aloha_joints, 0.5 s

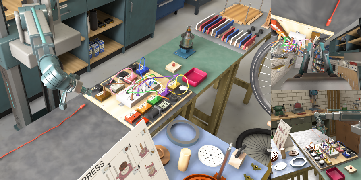R joints 26 93 64 63 39 -112 53, 565 -107 113, -4 67 -74, -95 -26 -18, 20. Torso joints 624. Camera 1369 -743 960, -49 60 -63, 75 66 5
[0.460, 1.616, 0.064, 0.063, 0.680, -1.952, 0.930, 0.21, 0.624]

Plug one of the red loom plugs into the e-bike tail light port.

[0.590, 1.450, 0.067, 0.067, 0.794, -1.971, 1.061, 0.21, 0.624]
